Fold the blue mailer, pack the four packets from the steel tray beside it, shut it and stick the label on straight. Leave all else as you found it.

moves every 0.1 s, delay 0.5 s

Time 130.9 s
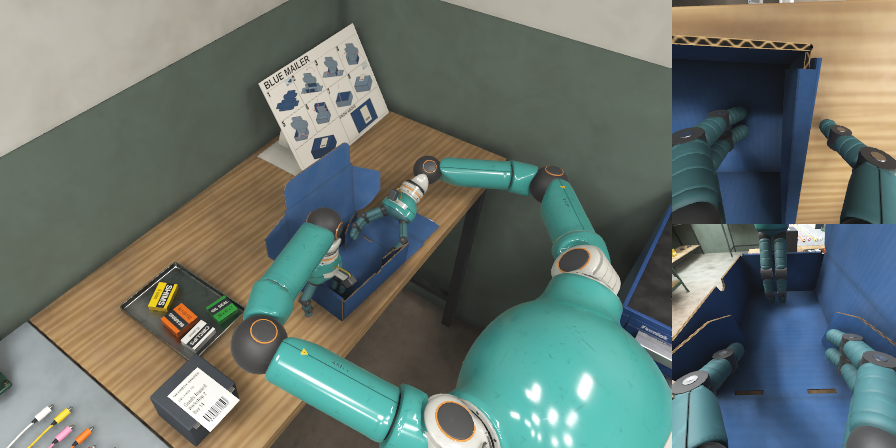C545 R522754483441545434425499566095t500444646i512555648m488557647e629730510 L491757445497600498433497425080t500549645i512452646m488452646e468696376

hold
Ri500501499
R503500505t500509500i500496500m500492500 Li500506501
R515499519502500498500t500520499i500487500m500484500
R527498532505499496500t500532497i500478500m500475499
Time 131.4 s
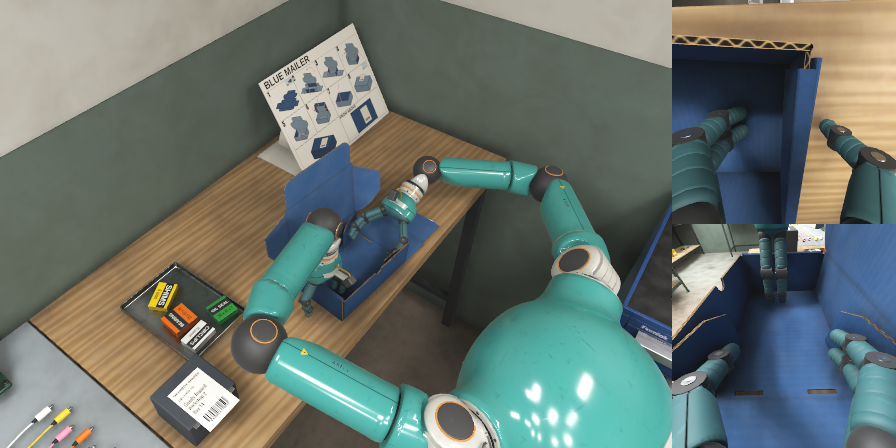C545 R521754483441545434425499566101t500441646i512559648m488559647e629730510 L491757445497600498433497425080t500549645i512452646m488452646e468696376

R529497534510494497500t500533495i500475499m500473498
R524496529513489499500t500526494i500478498m500478497e502485501 Lm500489501
R517495522516484501500t500517495i500484497m500484497
R512495516518480502500t500476503i500503488m500506489
R510495514520477503500t500478498i500504485m500506486 Li500506501
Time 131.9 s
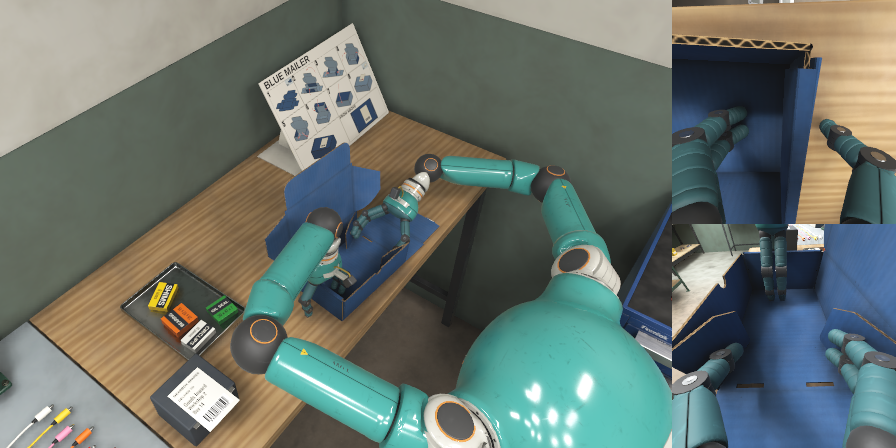C545 R524753486441547434425499566088t500449646i512554648m488553647e631729510 L491757445497600498433497425080t500549645i512452646m488452646e468696376

R509495513521476504500t500486492i500504487m500506488 Li500505501
R509496513521476504500t500502486i500503494m500504494 Lm500490500
R509497512521476504500t500507490i500499498m500499498 Li500504501
R508500511518479504500t500506495i500498499m500498499
R504501507510487503500t500508502i500491497m500491497
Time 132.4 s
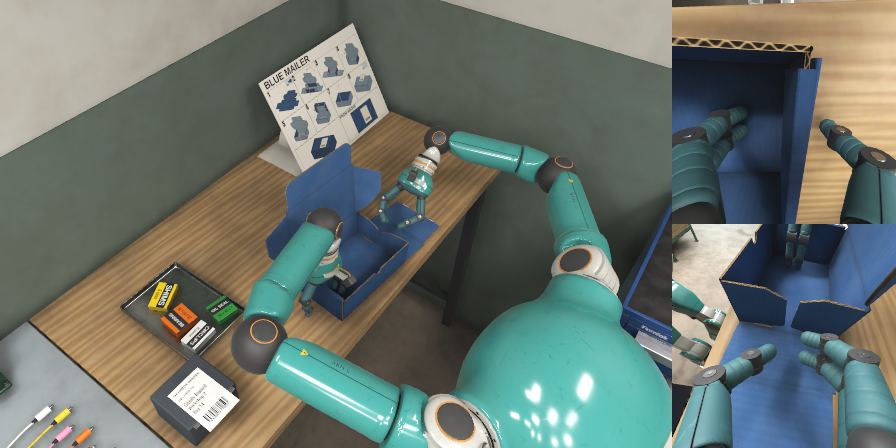C545 R537751500455563437413485546028t500480642i512526643m488524643e631723511 L491757445497600498433497425080t500549645i512453647m488451647e468696376

Rt500492507i500498500m500499500
Rt500498500
R499501501500500500500t500499496 L499501501500500500500i500503501m500491500
hold
Li500501500m500499499
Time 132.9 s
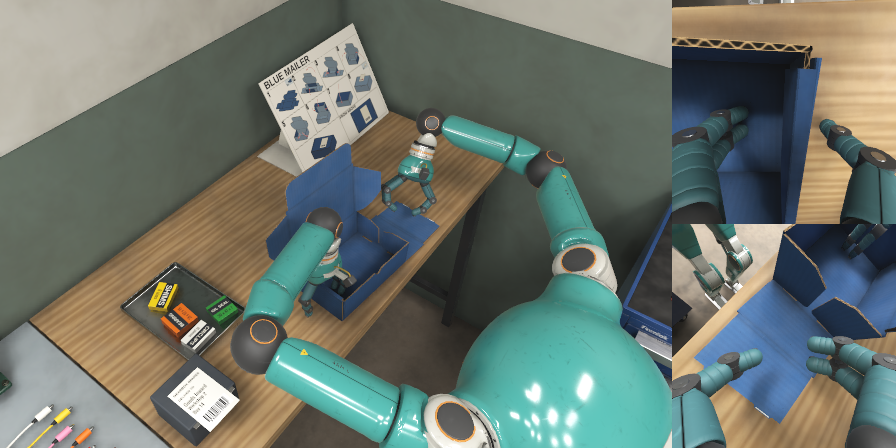C545 R543749507475583450406468493041t500471630i512529630m488529630e624719511 L491757445497600498433497425080t500549645i512453647m488451647e468696376

Li500498499m500506499
Li500497499m500508500
R500500500 Li500497499m500506500
R502499501504495500500 L500506499497500502500i500497500
R505499503509490501500 L500511499496500503500i500497500
